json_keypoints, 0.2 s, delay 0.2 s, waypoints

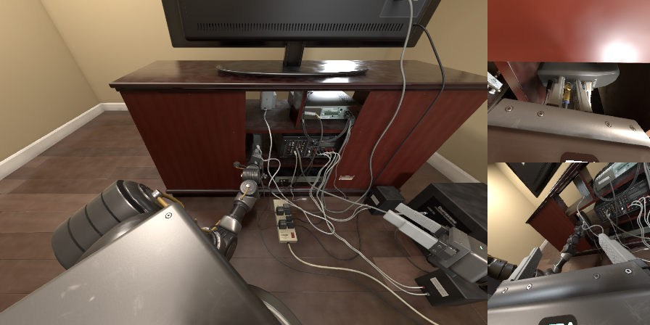R 493 -48 488, 25 97 -7, 87 -25 -43, 110. L 666 513 254, 81 57 -12, 23 -14 96, 18. Head 45 41. Camera 110 59 813, 53 53 -66, 70 -71 0
{"right": {"points": [463.6, -163.5, 496.8, 436.8, -31.2, 516.7, 549.3, -63.8, 460.2]}, "left": {"points": [569.2, 444.3, 268.1, 670.9, 510.7, 272.6, 662.0, 515.8, 235.9]}, "head": [0.780, 0.722]}

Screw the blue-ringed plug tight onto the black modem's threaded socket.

{"right": {"points": [463.7, -163.6, 496.9, 436.9, -31.3, 516.7, 549.4, -63.9, 460.3]}, "left": {"points": [568.6, 445.8, 250.8, 667.4, 513.8, 270.2, 667.5, 513.9, 232.1]}, "head": [0.782, 0.721]}
